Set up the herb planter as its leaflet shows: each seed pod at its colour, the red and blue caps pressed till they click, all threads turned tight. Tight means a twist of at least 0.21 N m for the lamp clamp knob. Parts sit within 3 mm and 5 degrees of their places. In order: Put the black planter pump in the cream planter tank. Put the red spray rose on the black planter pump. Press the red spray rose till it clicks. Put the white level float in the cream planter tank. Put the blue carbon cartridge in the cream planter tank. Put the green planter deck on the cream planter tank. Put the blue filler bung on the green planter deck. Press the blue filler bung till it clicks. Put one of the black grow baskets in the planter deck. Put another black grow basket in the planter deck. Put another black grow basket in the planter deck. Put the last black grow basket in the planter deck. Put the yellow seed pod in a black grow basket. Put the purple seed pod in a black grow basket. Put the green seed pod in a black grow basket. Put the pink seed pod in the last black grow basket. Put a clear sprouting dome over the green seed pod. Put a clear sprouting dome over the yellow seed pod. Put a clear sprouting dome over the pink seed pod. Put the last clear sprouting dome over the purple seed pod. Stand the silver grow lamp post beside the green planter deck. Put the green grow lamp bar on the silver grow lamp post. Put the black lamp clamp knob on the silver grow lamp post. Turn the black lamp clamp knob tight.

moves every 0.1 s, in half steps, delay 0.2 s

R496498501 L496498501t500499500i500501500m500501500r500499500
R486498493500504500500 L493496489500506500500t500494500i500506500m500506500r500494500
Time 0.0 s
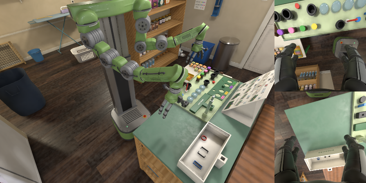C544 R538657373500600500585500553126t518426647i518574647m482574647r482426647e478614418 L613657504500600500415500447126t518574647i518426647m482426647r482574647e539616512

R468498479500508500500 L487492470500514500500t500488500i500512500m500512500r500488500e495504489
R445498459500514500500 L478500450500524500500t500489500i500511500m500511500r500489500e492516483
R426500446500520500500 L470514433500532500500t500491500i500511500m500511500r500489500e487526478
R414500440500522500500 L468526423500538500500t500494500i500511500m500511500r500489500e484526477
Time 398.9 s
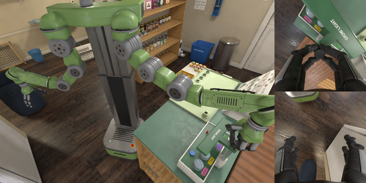C544 R285677432500600500467500406126t518426647i518574647m482574647r482426647e356642435 L596648313500600499533501595002t519505645i518487647m482493645r482510647e539605362

L497498503502604500500i500505498r500495498
L497500503500604500500m500499500
L499502502500606500500i500510497m500502499r500490497
L499500504500604500500t500499499i500510496m500504498r500489496
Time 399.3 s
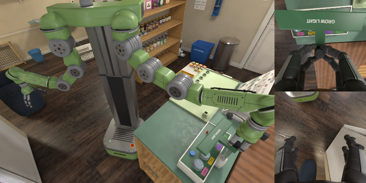C544 R285677432500600500467500405126t518426647i518574647m482574647r482426647e356642435 L596648313500600500593500536003t519506645i518488647m482491645r482511647e539603362

L499498504500604498500i500506498m500503499r500495498
L499498502500604498500i500505499m500502500
L499498502500604500500t499498500i500506498r500493498
L499498502500604500500i500508497m500503499r500491497
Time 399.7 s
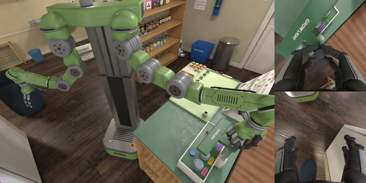C544 R285677432500600500467500406126t518426647i518574647m482574647r482426647e356642435 L596648313501600499595499468003t519506645i518488647m482493645r482511647e539601363

L499498502500604498500i500508497m500501499r500491497
L497500505501604498500t499499500i500508497m500500499r500491497
L497502505502604500500t499500500i500509497m500499500
L499500502500604500500t499502500i500507498r500494498
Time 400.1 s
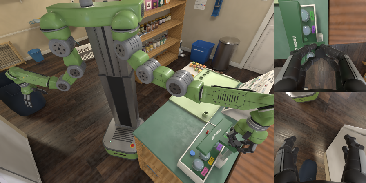C544 R285677432500600500467500406126t518426647i518574647m482574647r482426647e356642435 L596648313501600499546499411005t519506646i518485648m482493645r482513648e538598363

L499500502500604500500t499501500i500503499r500497499
L499500502500604500500i500502499m500499500r500498499
L499498502500604500500t500500501
L499498502500604500500i500503499m500499501r500497499
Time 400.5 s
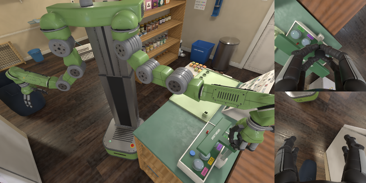C544 R285677432500600500467500406126t518426647i518574647m482574647r482426647e356642435 L596648313500600499470500405003t519507645i518488647m482492645r482511647e538595364

L499498502500602500500
L499500504500572500500
L499502504500530500500t499500500m500499500
hold
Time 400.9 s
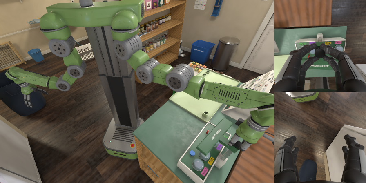C544 R285677432500600500467500406126t518426647i518574647m482574647r482426647e356642435 L596648313500600499416500445009t520507646i518482649m482491646r482517649e538591364

Li500508498
L499500502500500500500t499500500
Lt499503500i500505498m500496501r500501499
Lt499511501i500498498m500489501r500508500
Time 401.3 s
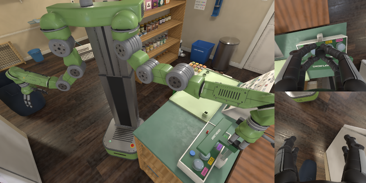C544 R285677432500600500467500406126t518426647i518574647m482574647r482426647e356642435 L596648313500600499415500448009t519507646i518482649m482492646r482510647e538591364

Lt499518500i500492498m500483501r500515500
Lt499518501i500490499m500484501r500515500
Lt499514500m500490500r500514500
Lt500505500r500508500
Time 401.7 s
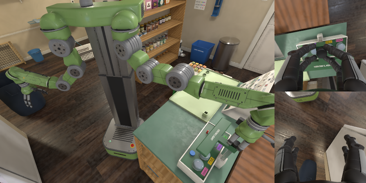C544 R285677432500600500467500406126t518426647i518574647m482574647r482426647e356642435 L596648313500600500415500448030t518523647i518477647m482477647r482521647e538591364

Lt500501500r500502500
Lt500498500
L499498502500470500500e500518498
L499498502500432500500t500499500r500499500
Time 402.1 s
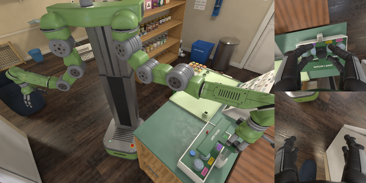C544 R285677432500600500467500406126t518426647i518574647m482574647r482426647e356642435 L596648313500600500415500448038t518528647i518473647m482473646r482528647e538591364

L499498502500410500500
L500496502498404500500
L499500502498402500500
L499498502500402500500
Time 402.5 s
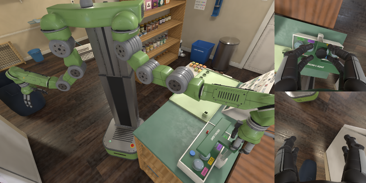C544 R285677432500600500467500406126t518426647i518574647m482574647r482426647e356643435 L596648313500600499459500409037t518527647i518473647m482473646r482527647e538596364

L499498502500402500500
L499496502500404500500
L499498502500404500500
L499498502500404500500
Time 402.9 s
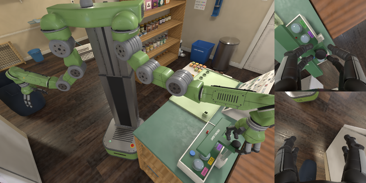C544 R285677432500600500467500406126t518426647i518574647m482574647r482426647e356643435 L596648313501600500540499408037t518527647i518473647m482473646r482527647e538599363

L499498502498402500500
L499498502498402500500
L499498502500402500500
L499498502500404502500
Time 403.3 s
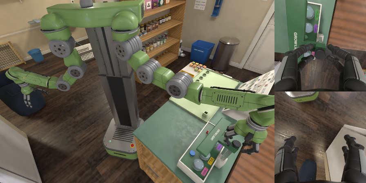C544 R285677432500600500467500406126t518426647i518574647m482574647r482426647e356643435 L596648313501600499591499459037t518527647i518473647m482473646r482527647e539602363

L499498496500432500500
L499498488500472500500
L498496482
L498498482
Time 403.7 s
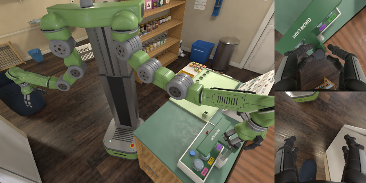C544 R285677432500600500467500406126t518426647i518574647m482574647r482426647e356643435 L596648312500600500600500498037t518527647i518473647m482473646r482527647e539602362

L497498488
hold
hold
L499498502
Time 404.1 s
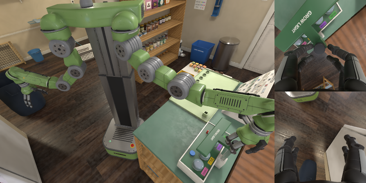C544 R285677432500600500467500405126t518426647i518574647m482574647r482426647e356643435 L596648309500600500600500497037t518527647i518473647m482473646r482527647e539600360

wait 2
L498492499t500499500i500501500m500501500r500499500
L497488497t500495500i500505500m500505500r500495500
hold
Lt500495500i500505500m500505500r500495500
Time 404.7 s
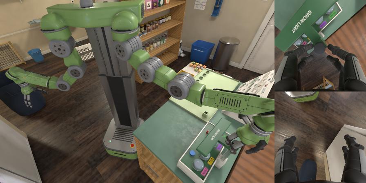C544 R285677432500600500467500406126t518426647i518574647m482574647r482426647e356643435 L596647308500600500600500497035t518525647i518475647m482474646r482526647e539599359

Lt500495500i500505500m500505500r500495500
Lt500495500i500505500m500505500r500495500
L499500502t500501500i500500499m500505500r500495500
Li500500499m500505500r500495500
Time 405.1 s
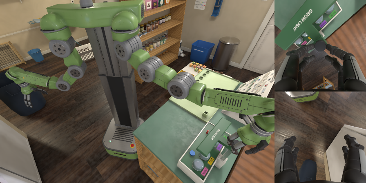C544 R285677432500600500467500406126t518426647i518574647m482574647r482426647e356643435 L595647308500600500600500497026t518521647i518478647m482480646r482520647e539599359

Lt500501499m500505500r500495500
L499500502m500505500r500495500
Lm500505500r500495500
Lm500505500r500495500
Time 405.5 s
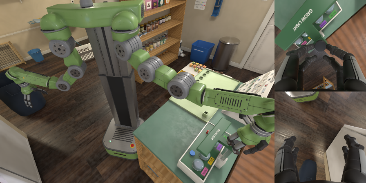C544 R285677432500600500467500406126t518426647i518574647m482574647r482426647e356643435 L595647308500600500600500497028t518522646i518478646m482486647r482514647e539599359

Lm500505500r500495500
Lm500505500r500495500
Lm500505500r500495500
L499498502498502500500t500495499i500508498m500508497r500492497
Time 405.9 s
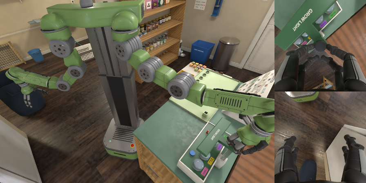C544 R285677432500600500467500406126t518426647i518574647m482574647r482426647e356643435 L595647308500600500600500497028t518522646i518478646m482491647r482509647e539599359

L497498503500514500500t500485495i500521492m500519489r500481489
L495498505500528500500t500484494i500523491m500521487r500478487
L493498504500534500500t500483494i500523491m500522488r500478488
L495496503500536500500t500483493m500522487r500478487
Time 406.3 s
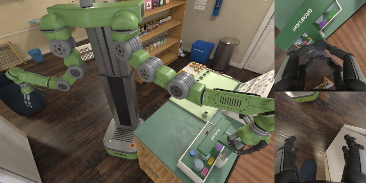C544 R285677432500600500467500406126t518426647i518574647m482574647r482426647e356643435 L595647308500600500600500490023t518520646i518481646m482495646r482505646e539599359

L493496506500536500500t500483493i500524490m500523487r500477487
L495496505500534500500t500482493i500525489m500524486r500476486
L495496505500534498500i500526488m500525485r500475485
L495496505500536500500t500481492i500527488r500474484
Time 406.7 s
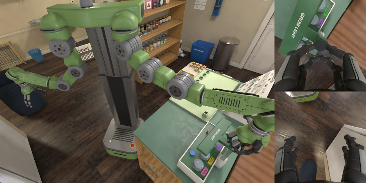C544 R285677432500600500467500406126t518426647i518574647m482574647r482426647e356643435 L594647308500600500592500461022t518519646i518481646m482495645r482505646e538600360

L495496505500534500500i500528488m500526484
L496496507500534500500t500477490i500532484m500531480r500469480
L496496507500536500500t500474487i500537480m500534475r500466475
L497496507500536500500t500471485i500540476m500538471r500462471
